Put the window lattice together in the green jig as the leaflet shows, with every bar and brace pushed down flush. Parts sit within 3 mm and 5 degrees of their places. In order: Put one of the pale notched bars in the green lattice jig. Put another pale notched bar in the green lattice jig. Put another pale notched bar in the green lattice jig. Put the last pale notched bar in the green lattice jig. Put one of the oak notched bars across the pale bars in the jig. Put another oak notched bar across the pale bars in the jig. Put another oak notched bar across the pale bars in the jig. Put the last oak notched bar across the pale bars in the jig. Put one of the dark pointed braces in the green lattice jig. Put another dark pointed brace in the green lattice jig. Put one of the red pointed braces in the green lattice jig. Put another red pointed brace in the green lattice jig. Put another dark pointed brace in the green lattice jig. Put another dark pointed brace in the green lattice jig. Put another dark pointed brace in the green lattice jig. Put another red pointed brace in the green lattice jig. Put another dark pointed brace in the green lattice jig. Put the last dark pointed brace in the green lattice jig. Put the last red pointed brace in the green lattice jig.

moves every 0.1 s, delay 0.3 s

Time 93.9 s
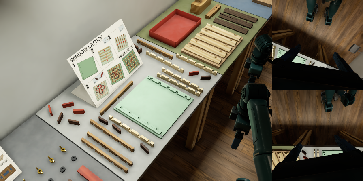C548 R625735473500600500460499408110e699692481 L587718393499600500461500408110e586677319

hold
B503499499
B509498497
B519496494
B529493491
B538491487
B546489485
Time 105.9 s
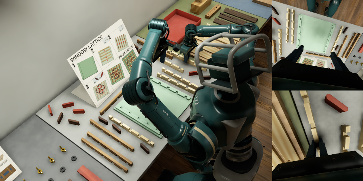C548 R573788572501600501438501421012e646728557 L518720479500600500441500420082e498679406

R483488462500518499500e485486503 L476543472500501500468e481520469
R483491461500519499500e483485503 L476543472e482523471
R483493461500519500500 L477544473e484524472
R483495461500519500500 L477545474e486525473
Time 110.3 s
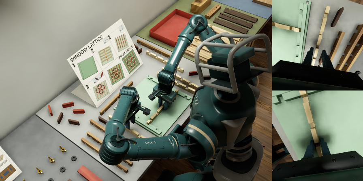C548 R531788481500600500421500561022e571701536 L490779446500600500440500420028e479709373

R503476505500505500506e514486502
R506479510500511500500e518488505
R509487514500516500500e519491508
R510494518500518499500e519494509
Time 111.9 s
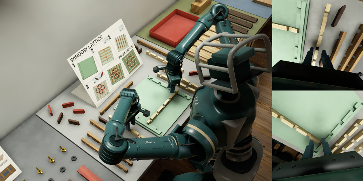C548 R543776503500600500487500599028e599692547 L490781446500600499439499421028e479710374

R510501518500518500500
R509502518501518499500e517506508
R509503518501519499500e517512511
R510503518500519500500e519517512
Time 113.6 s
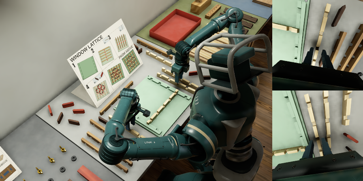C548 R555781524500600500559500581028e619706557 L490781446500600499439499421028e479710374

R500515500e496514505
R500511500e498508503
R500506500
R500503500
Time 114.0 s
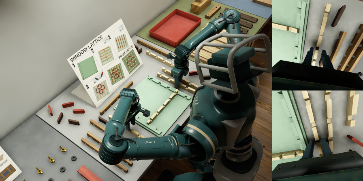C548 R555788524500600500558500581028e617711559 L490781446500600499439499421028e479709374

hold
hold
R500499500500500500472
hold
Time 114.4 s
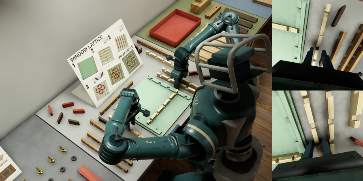C548 R555791524500600500558500581028e617712559 L490781446500600499439499421028e479709374

hold
hold
hold
hold
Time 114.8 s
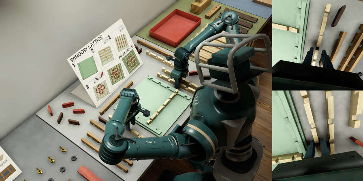C548 R555791524500600500558500581012e617711559 L490781446500600499439499421028e479709374

hold
R500495500
R500489500
R499479500
R498472499500498499500
R493475494500492499500
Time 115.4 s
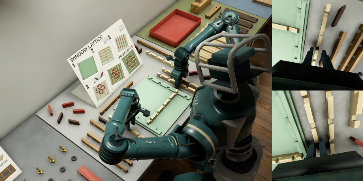C548 R555789524500600500558500581012e617711559 L490781446500600499439499421028e479709374

R489483488501485499500
R486490486501482500500
R485492486500481500500
R485494486500481500500e480492495
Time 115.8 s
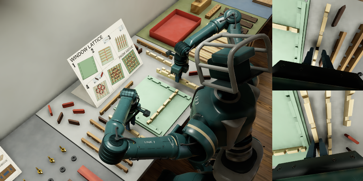C548 R553780522501600500552499585012e615707557 L490781446500600499439499421028e479709374

R485496485500481500500e478493494
R485496485500481500500e479495494
R486496486500481499500e479497494
R486496486500481499500e479497494
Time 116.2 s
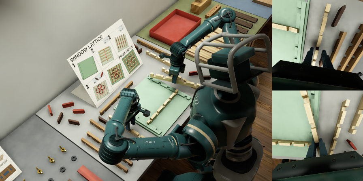C548 R547777516501600502527498596012e607704555 L490781446500600499439499421028e479709374

R485497486500481500500e479498494
R485498486500481500500e480499494
R486498487500481500500e481500493
R486498486500481499500
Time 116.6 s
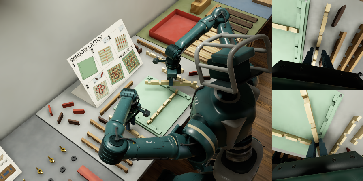C548 R541775510502600502500498600012e597702552 L490781446500600499439499421028e479709374

R485498486500481499500
R485499486500481500500
R485499486500481500500
R486500486500481499500
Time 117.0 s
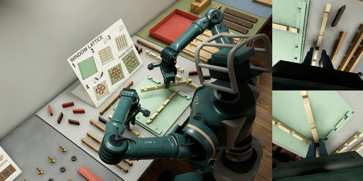C548 R535774504502600503472498596012e589703549 L490781446500600499439499421028e479709374

R486501486500481499500
R485502486500481500500
R485502486499482500500
R486503487500483499500
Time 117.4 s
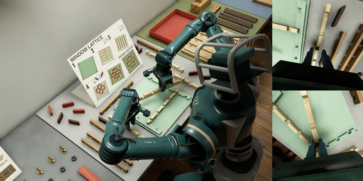C548 R528774498502600503447499585012e581704546 L490781446500600499439499421028e479709374

R488504488500484499500
R491505491500488500500
R495506495500493500500e493501495
R498504498500497500500
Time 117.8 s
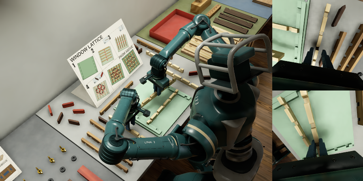C548 R523775492503600504427500568012e573706542 L490781446500600499439499421028e479709374

R499501499
hold
hold
R500506500 L500508500
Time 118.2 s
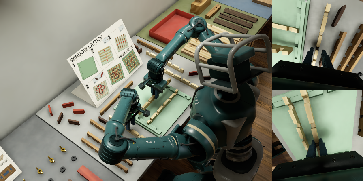C548 R521777490503600504421500561012e571707540 L490781446500600499439499421028e479709374

R500512499499500500500 L500515500501500500500
R500517499 L500519500
R499516499 L500518500
R499514498 L501515500
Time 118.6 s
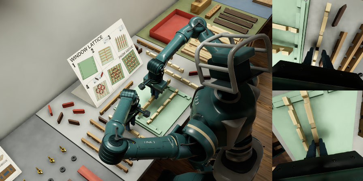C548 R521780490502600503421500561012e571708541 L490784446500600500439500421028e478711374

R498510498 L500511500
R498508498499499501500 L500506500e500499502
R499507499498499502500 L500503500500500500472
R500506500498500502500
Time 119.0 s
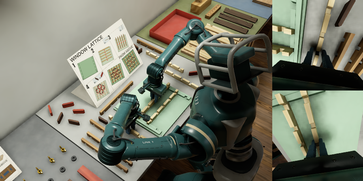C548 R520785489502600503421500561012e569711540 L490790446500600500439500421028e477713375

R501506501498500502500
hold
hold
hold
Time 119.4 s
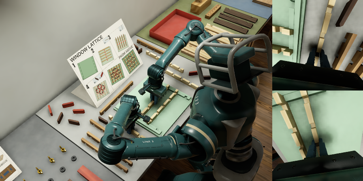C548 R520788489499600500421500561012e570713542 L490791446500600500439500421012e477713376

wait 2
R500502501500500499510
L500499500
R500500500 L500495500
R501498500 L500489500
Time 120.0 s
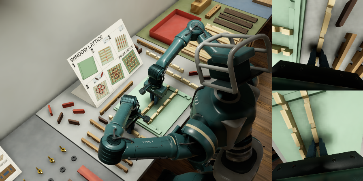C548 R520788489500600500421500561021e570713542 L490791446500600500439500421011e477713376

R501494500 L500478501500499500500
R500489500 L502471502500497500500
R502481502500498500500 L510474505500491500500
R504475505500495500506 L518482508499485500500
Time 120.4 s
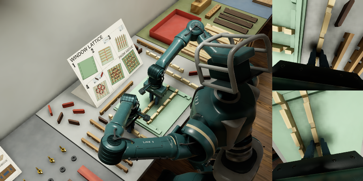C548 R520788489500600500420500561022e571713542 L490786446500600500439500421011e478711375

R510479510500490500500 L522488510499482500500e503483517
R514488515500485500500 L522491511500481500500
R517494518500482500500 L523493511500480500500
R517496518500481500500e522499513 L523494510499481500500
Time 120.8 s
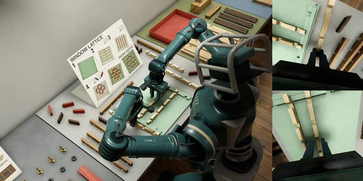C548 R522779491500600500416500555028e575709544 L496778449500600499455499411011e479706378

R518496518500481500500 L523495510499481501500
R517497518500481500500 L522495511500481501500
R517498518500482500500 L522496511500480500500
R517499518501482500500 L522496510500480500500
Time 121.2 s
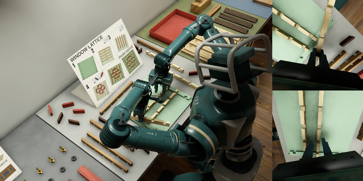C548 R529777499500600500405500531028e584709550 L505775453499600499481498402011e481700387

R517499518501482500500 L523497510500481500500e510484521
R517499518500481500500 L523497511500481501500
R517499518500481500500 L522497511500480501500
R518500518500482499500 L522497511500480500500
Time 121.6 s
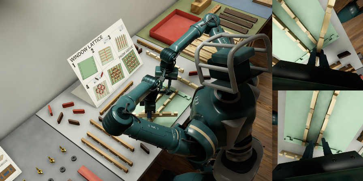C548 R536776506500600500400499505028e594712555 L515773458499600498509499400011e484694395

R517500517500482499500 L522498510500481500500
R517501518500482500500 L523499510500481501500
R517502518500481500500e526505505 L523499511500481501500
R518502518500481500500 L523499511500480501500
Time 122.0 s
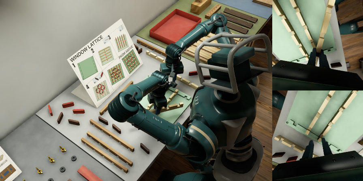C548 R543776514500600500402500478028e604715559 L524772463499600498537498407011e489688405

R517502518501482500500 L522500511500480500500
R517503518501482500500 L522501510500481501500e520488520
R517503518500481499500 L521502510500482501500e521489519
R517504517500481499500 L519504508500484501500e519492517
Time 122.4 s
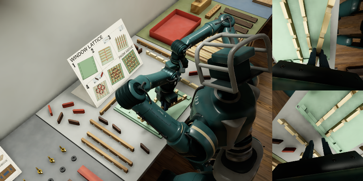C548 R551777522500600500412500453028e615718561 L533772467498600497561499421011e496683414

R517505516500483500500 L513506506501488500500e513496513
R515506515500485500500 L509506504501493500500
R510507511500489500500 L504503502500497500500
R506507507501493500500 L501501501
